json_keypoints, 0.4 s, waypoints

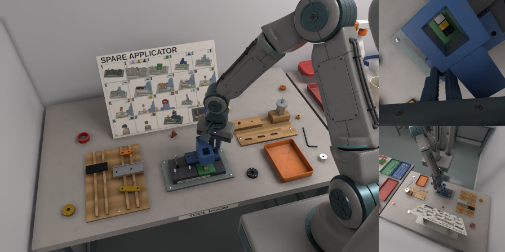R 451 196 860, 0 0 -100, 57 82 0, 8. Base. Camera -194 429 1677, 68 -16 -72, -25 -97 -2
{"arm": {"points": [450.3, 195.9, 980.1, 442.6, 184.5, 860.0, 458.9, 207.8, 860.1]}, "base": [0.0, 0.0, 0.000]}

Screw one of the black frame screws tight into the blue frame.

{"arm": {"points": [451.0, 195.9, 980.1, 440.1, 194.9, 860.2, 460.1, 195.9, 860.0]}}
